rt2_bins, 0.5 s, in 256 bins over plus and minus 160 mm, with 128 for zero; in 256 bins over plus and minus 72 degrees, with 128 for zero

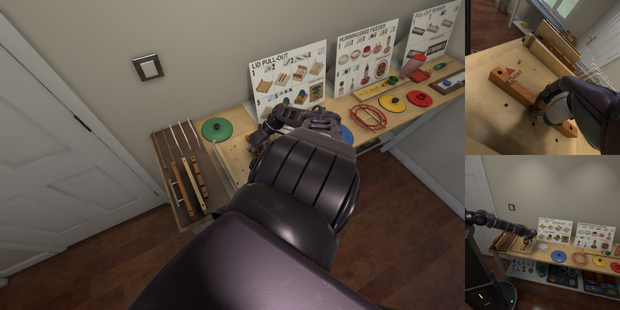R 246 -487 35, -3 1 -100, 51 86 -1, 12, tips 13 28 104, 20 52 105, 5 52 105, -9 36 47, -18 36 43. Base. Head -56 59. Camera 87 -60 741, 29 -42 -86, -83 -56 0

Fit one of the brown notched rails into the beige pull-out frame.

0 128 128 128 128 128 128 170 127 115 130 129 138 129 128 136 129 128 127 130 128 127 130 128 128 128 128 128
